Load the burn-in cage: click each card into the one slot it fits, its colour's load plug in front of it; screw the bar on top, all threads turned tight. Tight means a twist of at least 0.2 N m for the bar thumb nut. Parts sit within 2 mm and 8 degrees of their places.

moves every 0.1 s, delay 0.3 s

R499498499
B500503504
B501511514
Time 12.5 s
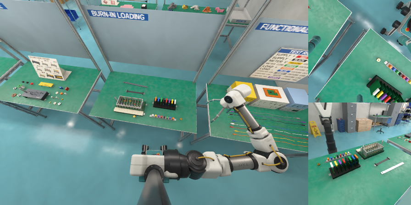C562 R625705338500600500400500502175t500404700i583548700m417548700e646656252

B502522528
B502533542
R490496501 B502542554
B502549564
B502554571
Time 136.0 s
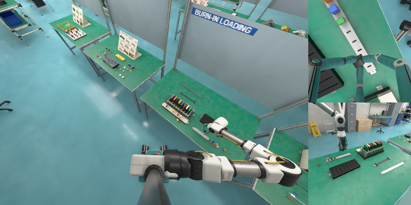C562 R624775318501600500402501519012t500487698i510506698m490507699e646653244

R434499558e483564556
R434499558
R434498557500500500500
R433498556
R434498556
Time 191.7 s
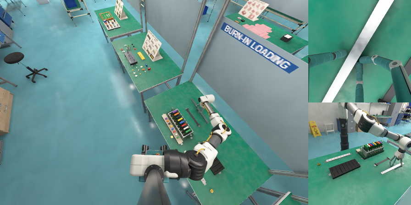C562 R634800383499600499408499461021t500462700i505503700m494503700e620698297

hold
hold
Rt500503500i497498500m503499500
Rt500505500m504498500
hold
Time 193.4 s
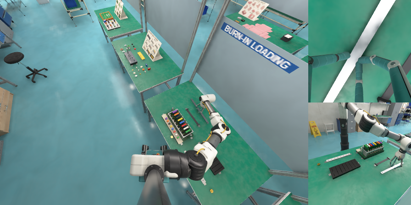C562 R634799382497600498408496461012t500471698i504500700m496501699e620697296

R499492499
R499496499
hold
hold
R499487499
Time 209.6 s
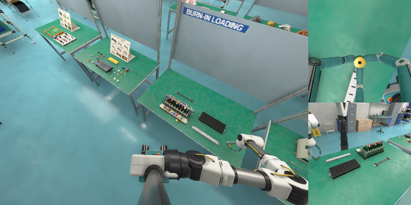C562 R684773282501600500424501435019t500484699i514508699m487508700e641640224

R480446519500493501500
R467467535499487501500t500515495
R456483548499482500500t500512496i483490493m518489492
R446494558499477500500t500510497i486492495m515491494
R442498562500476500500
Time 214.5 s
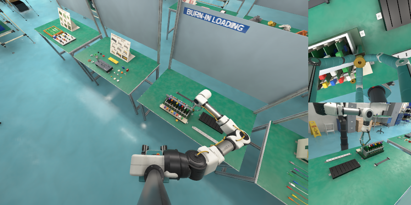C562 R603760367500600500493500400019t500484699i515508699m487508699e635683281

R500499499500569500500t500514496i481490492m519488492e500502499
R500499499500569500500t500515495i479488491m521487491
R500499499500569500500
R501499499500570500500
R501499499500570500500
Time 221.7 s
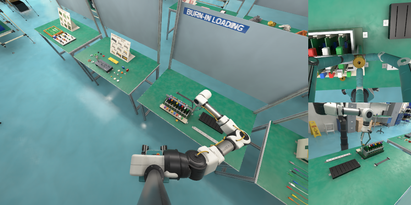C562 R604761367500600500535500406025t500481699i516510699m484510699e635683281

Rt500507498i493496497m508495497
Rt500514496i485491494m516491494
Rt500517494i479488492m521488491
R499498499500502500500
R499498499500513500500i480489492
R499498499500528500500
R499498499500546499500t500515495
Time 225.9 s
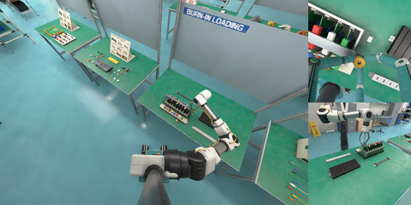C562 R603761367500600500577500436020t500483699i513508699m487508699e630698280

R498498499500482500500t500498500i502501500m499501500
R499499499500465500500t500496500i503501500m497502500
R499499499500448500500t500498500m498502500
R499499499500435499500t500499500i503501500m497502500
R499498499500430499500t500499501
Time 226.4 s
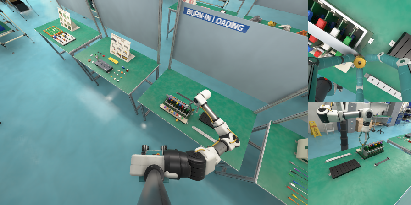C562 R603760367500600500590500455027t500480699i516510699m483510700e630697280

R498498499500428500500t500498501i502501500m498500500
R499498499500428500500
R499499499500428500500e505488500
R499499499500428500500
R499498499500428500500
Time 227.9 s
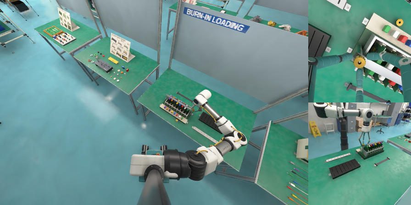C562 R603761368500600500409500542034t500477700i520512699m480512700e634687281

R499499499500427499500
R499499499500427499500
R499498499500428500500
R499498499500428500500
R499498499500428500500
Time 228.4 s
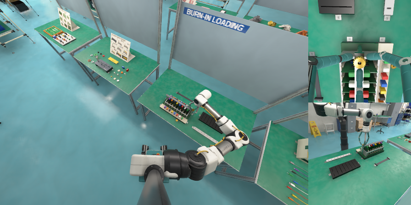C562 R603761368500600500420500440034t500477700i520512699m480512700e635685281

R499498499500428500500
R498499499500432500500
R499499499500452500500
R499499499500475500500
hold
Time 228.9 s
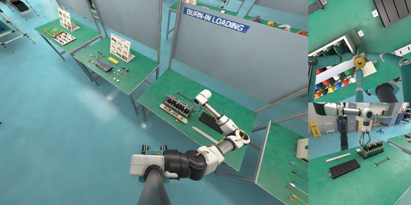C562 R603760368500600500514500401034t500477700i520512699m480512700e635683281

R499498499501498500500
hold
hold
Rt500503500i498499500m503498500
Rt500505500i496498500m505497500
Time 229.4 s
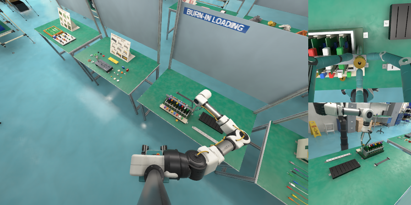C562 R604760368500600500536500407034t500477700i520512699m480512700e635683281

Rt500505500i496498500m505497500
Rt500505500i496498500m505497500
Rt500505500i496498500m501500500
Rt500501499i496497500
Rt500504499i497498499m505497498
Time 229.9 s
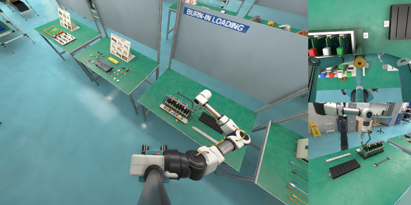C562 R603760368500600500536501407022t500483700i515509699m485509700e635683281

Rt500509497i491494496m514492495
R498499498500502499500t500513496i486492494m518489493
R499499498500514499500e500497502
R499499499500528500500m516490494
R499499499500546500500m515490494
R499499498500560500500i486493495
R499499498500568500500
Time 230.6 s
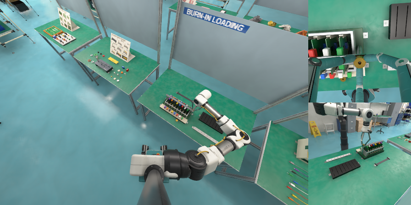C562 R603761367500600500528500404019t500484699i514508699m486508699e635682281

R499499498500571500500
R499499498500571500500t500514495i484492494m517489493
R499499498500571500500t500516495i481491493m519487493
R499499498500571500500t500517494i479490492m521486491
R499499498500572500500i480490492
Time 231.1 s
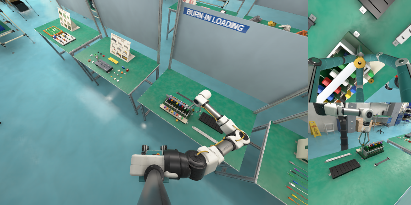C562 R604761367500600500441500419019t500484699i514508699m486508699e635684281

R499499499500572500500e499504499
R498499499500572500500i481489492
R498499499500572500500
R499499499500572500500
R499499499500571500500
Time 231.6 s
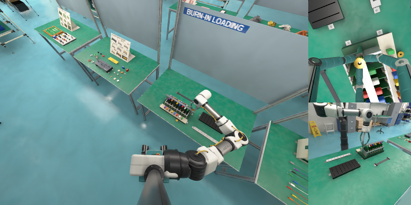C562 R604761367500600500401500513018t500485699i513509699m486508700e634686281

R499498499500571500500
R499499499501572500500e499505498
R499499499501572500500
R499498499500572500500
R499498499500571500500
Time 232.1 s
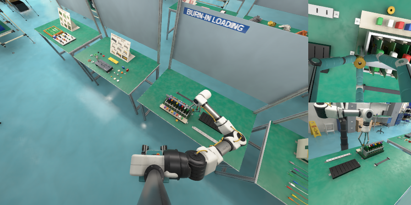C562 R603761367500600500463500593018t500485699i513508699m486508700e633689280

R499499499500572500500
R500498499500572500500t500514495i481490492m519487492e498506499
R500498499500572500500t500516495i479489492m521486491
R500498499500571500500i479489491
R499499499501571500500m520486491
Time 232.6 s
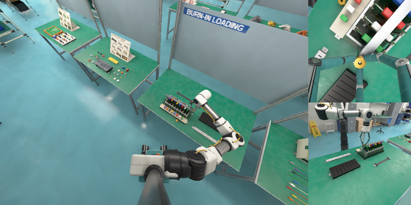C562 R603761367500600500564500577018t500485699i514508699m486508700e632693280

R499499498501572500500i479490491
R499498498500572500500
R499498498500568500500e496509500
R499498499500548500500
hold
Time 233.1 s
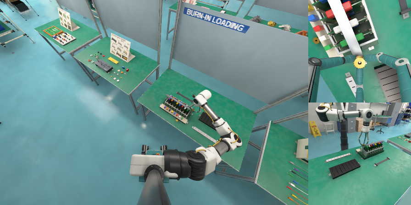C562 R604761367500600501598500481018t500485699i514508699m487508699e631697279

Rt500512496i485494494m514490494
R499498498500502499500
hold
Rt500513496i484493494m515489494
Rt500510497i487494496m512491496
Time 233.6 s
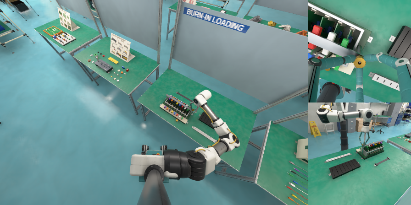C562 R604761367500600500575500434019t500484699i514508699m486508700e630698279

R499498498500498500500t500504499i496498499m504497499
R499498498500496500500t500499500i501500500m500501500
R499499499500493500500t500499500i501501500m499501500
R499499499500491500500t500499500i501501500m498501500
R499499499500488500500t500498500i502501500m498501500
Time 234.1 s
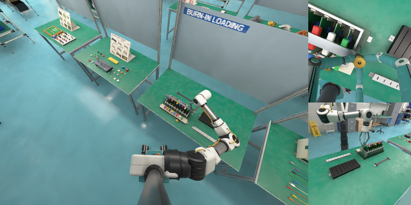C562 R604761367500600500575500434020t500483700i515508699m486508700e630698279

R499499499500483500500t500495500i504503500m495503500
R499498499500466500500
R498498499500448500500
R498498499500434500500
R498498499500429500500i501500500
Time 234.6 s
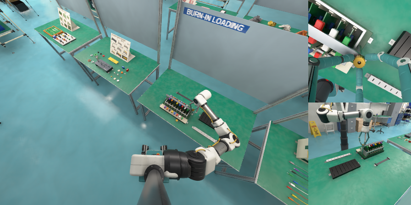C562 R604761367500600500586500449031t500478700i518511699m481510700e630697280

R499498499500428500500
R499498499500428500500e505488500
R499499499500428500500
R499499499500428500500
R499499499500428500500
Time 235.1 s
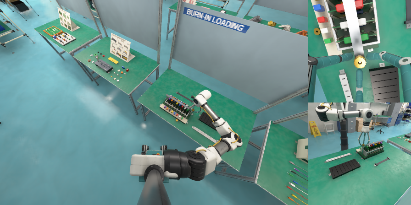C562 R603761367500600500590500543034t500477700i520512699m479511700e632693280

R499498499500428500500
R499498499500428500500
R499498499500428500500
R499499499500427500500
R499498499500427499500
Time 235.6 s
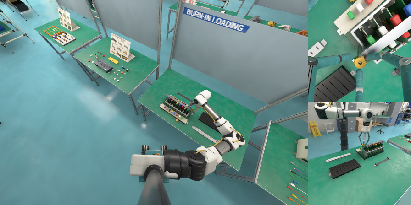C562 R603761367500600500505500600034t500477700i520512699m479511700e633690280

R499499499500428499500e503491500
R499498499500428500500
R499498499500428500500
R499499499500428500500
R498499499500428500500
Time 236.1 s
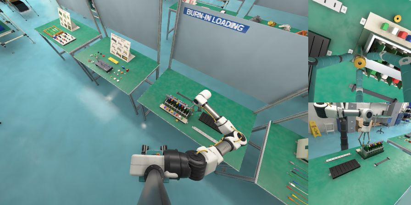C562 R603761367500600500414500551034t500477700i520512699m479511700e634687281

R498499499500428500500
R498498499500428500500
R499498499500428500500
R499498499500427500500
R499499499500427500500
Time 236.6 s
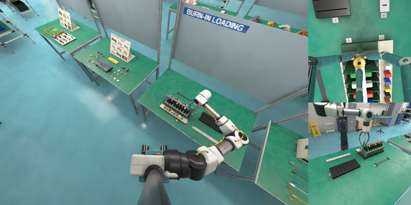C562 R603761367500600500414500449034t500477700i520512699m479511700e635685281

R499499499501428500500
R499499499501432500500e503493498
R499498498501452500500
R499498499500475500500
hold
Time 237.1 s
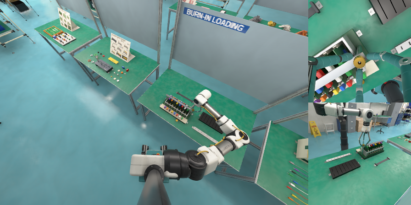C562 R603761367500600500504500400034t500477700i520512699m479511700e635683281

R499498499500498499500
hold
hold
R499499499t500503500i498499500m504498499
Rt500505500i496498500m506497499
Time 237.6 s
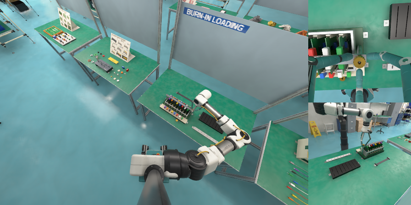C562 R603761367500600500536500407034t500477700i520512699m479511700e636682281

Rt500505500i496498500
Rt500505500i496498500m504498500
Rt500506500i496498500m504498500
Rt500500499i496498500m499500500
Rt500500499i500499500m499500500
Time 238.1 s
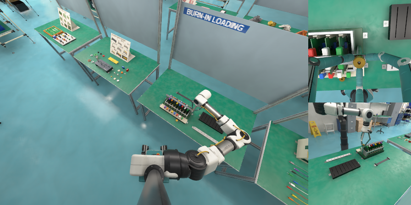C562 R604761367500600500536500407024t500482700i517510699m484509699e635682281

Rt500509497i493496497m509495497
Rt500515496i487492495m515491495
Rt500513496m513492495
R499498498500502500500t500513496i486492495m515491495
R499498498500514500500
R499498499500528500500
R499499499500546500500t500515495i484491493m516490493
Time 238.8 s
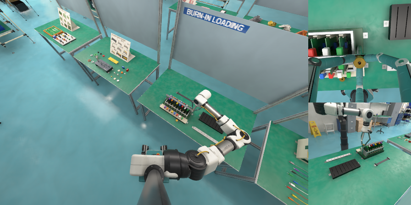C562 R604761367500600500536500407019t500484699i514508699m486508699e636682281

R499499499500560500500t500517495i482490493m517488493
R499499499500568500500t500513496i486493494m513490494
R499499499500571500500
R499499499501571500500t500514496i484491494m515488494
R499499499501571500500t500516495i482490493m518487492e500502498
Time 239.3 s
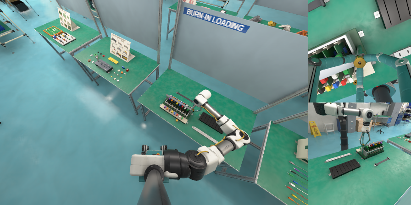C562 R603761367500600500480500402019t500484699i514508699m487509699e635684281

R499499499500571500500t500517494i480488492m520485491
R499499499500572500500
R499499499500572500500
R498499499500572500500
R498499499500571500500
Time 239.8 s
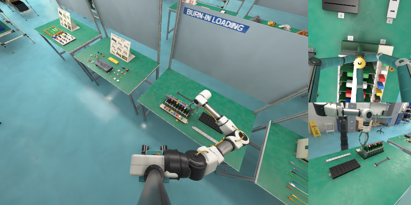C562 R604761368500600500405500470019t500485699i514508699m486508699e635685281

R499499499500571500500
R499499499500571500500
R499498499500572500500e499504499
R499498499500572500500
R499498499501572500500i479489492m519485491
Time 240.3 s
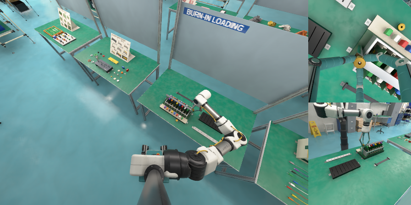C562 R603761367500600500428500569018t500485699i514508699m487508699e634689281

R499499499501572500500
R499498499501571500500
R499499499500571500500
R499498499500572500500
R499498499500572500500e498506499
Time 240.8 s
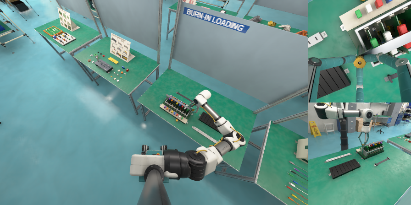C562 R603761367500600500526500597018t500485699i514508699m486508699e633691280

R499498499500572500500
R499498499500571500500
R499499499501571500500
R499498499501571500500
R499498499500568500500
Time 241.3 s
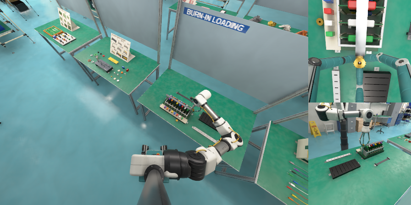C562 R603761367500600500597500524018t500485699i513508699m486508699e631695280

R499498499500548500500
R499498499500525500500
Rt500514496i483490493m517486492
hold
Rt500511497i486492495m514488494
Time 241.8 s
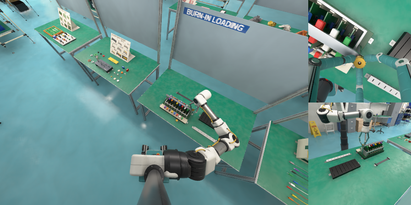C562 R603761367500600500578500437018t500485699i513508699m486508699e629699280

Rt500509498i490494497m510492496
R499498499500498500500t500503499i496498499m504497499
R499499499500496500500t500500499i500501500m500501500
R499499499500494500500t500499500i501501500m499501500
R498499499500492499500t500499500i502501500m499501500
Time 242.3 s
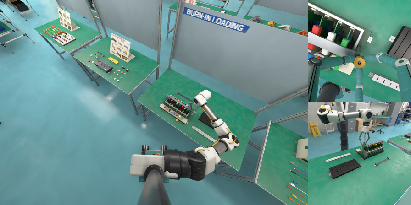C562 R604761367500600500576500435020t500484700i514508699m485508699e630699280

R498498499500489499500t500498500m498501500
R499499499500483500500t500495500i504502500m496502500
R499499499500466500500t500495500i504502500e505491499
R499499498500449500500m498502500
R499498498500437500500
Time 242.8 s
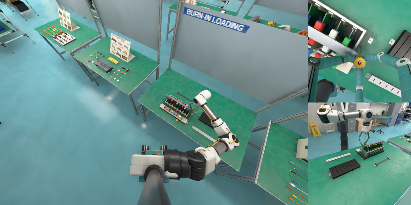C562 R603761368500600500584500446027t500480700i517510699m482510700e630698280

R498498499500432500500i501500500
R499498499500430500500
R499498499500430500500
R499499499500430500500
R498499499500430500500
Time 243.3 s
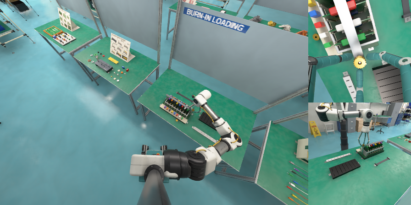C562 R603761368500600500595500531034t500477700i520512699m480512700e632694280

R499499499500430500500
R499498499500430500500e504489500
R499498499500430500500
R499498499500430500500
R498499499500430499500
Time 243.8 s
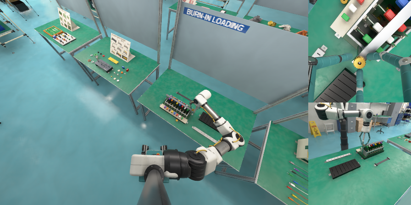C562 R603761367500600500521500598034t500477700i520512699m480512700e633691280

R499499499500431499500
R499498499500430500500
R499498499500430500500
R499498499500430500500
R499499498500430500500
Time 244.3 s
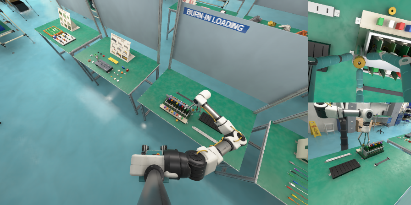C562 R603761367500600500426500567034t500477700i520512699m480512700e634688281

R499499498500430500500
R499498499500430500500
R499498499500430499500e502492501
R499499499500434499500
R499498499500454500500
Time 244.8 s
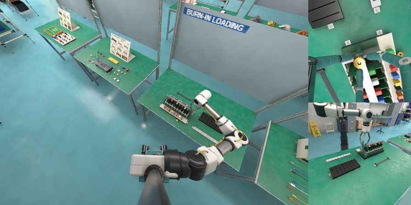C562 R603761367500600500405500470034t500477700i520512699m480512700e635686281

R499499499500476500500
hold
hold
hold
Rt500503500i498499500m503498500
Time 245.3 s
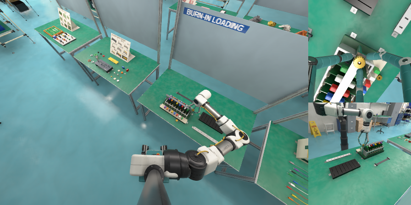C562 R604761367500600500440500420034t500477700i520512699m480512700e635684281

Rt500505500i496498500m505497500
Rt500505500i496498500m505497500
Rt500505500i496498500m505497500
Rt500505500i496497500m501499500
Rt500501500i496497500
Rt500503499i497498499m505497498
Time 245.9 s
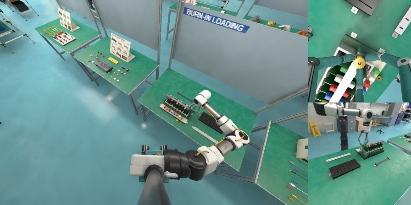C562 R603761367500600500440500420024t500482700i516510699m484509700e635684281

Rt500509497i490494496m513492495
R498498499500502500500t500513495i486492494m518490493
R499498499500513500500m517490494
R499498499500528500500t500512496m516491494
R499498499500545500500
R498498498501558500500i485493494m515489494
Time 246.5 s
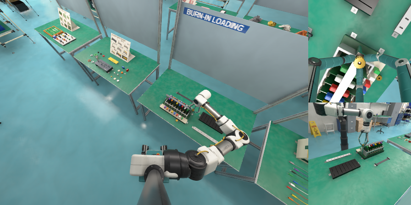C562 R603761367500600500437500423019t500484699i514508699m486508700e635684281

R498498498501566500500
R498498499500569500500
R498498499500569500500t500513496i483492494m517488493
R498498499500569500500t500515495i481491493m519487492
R498498499500569500500t500517494i479490491m521486491e499504499
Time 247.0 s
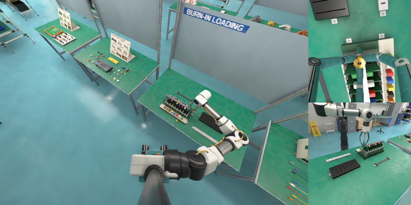C562 R603761367500600500400500494019t500484699i514508699m486509700e634686280

R498498499500569500500
R498498499500569500500
R498498499500569500500i480490492
R498498499501570500500
R498498499500570500500e499504499
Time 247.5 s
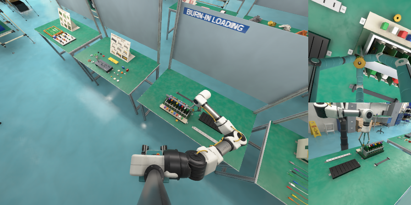C562 R603762367500600500443500582018t500484699i513508699m486508699e633688280

R498498499500569500500
R499498499500569500500t500514496i482491493m519487492
R499498499501569500500t500511497i486493495m514489494
R499498499501570500500
R499498499500569500500
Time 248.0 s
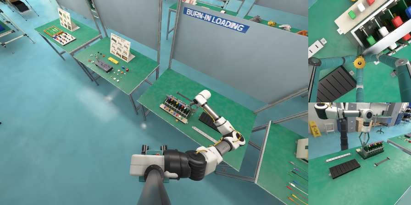C562 R603761367500600500542500591019t500485699i514508699m486509700e632691280

R498498499500569500500
R498498499500569500500i484494494m514488494
R498498499501570500500e497508498
R499498499501570500500t500513496i482493493m515486493
R499498499500566500500t500511496i483495494m513486494
